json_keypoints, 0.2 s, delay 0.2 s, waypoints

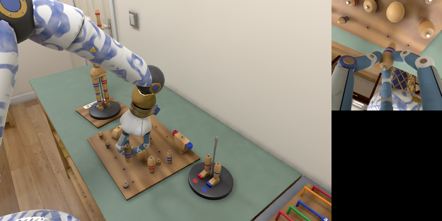R 424 225 116, -23 21 -95, -22 -96 -16, 20, tips 0 -17 146, 16 9 145, -16 8 146. Base. Camera 204 -283 624, 48 67 -56, 81 -59 -1
{"arm": {"points": [451.8, 199.5, 230.2, 428.0, 243.9, 119.5, 419.2, 205.9, 113.2], "thumb": [0.0, -17.4, 145.6], "index": [15.7, 9.0, 145.4], "middle": [-15.7, 8.5, 145.6]}, "base": [0.0, 0.0, 0.000]}

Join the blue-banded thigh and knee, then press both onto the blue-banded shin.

{"arm": {"points": [427.5, 178.1, 225.4, 413.8, 220.9, 113.4, 401.4, 199.1, 109.4], "thumb": [0.0, 0.9, 135.8], "index": [-8.5, -4.0, 129.7], "middle": [6.7, -7.0, 130.5]}, "base": [0.1, 0.0, -0.001]}
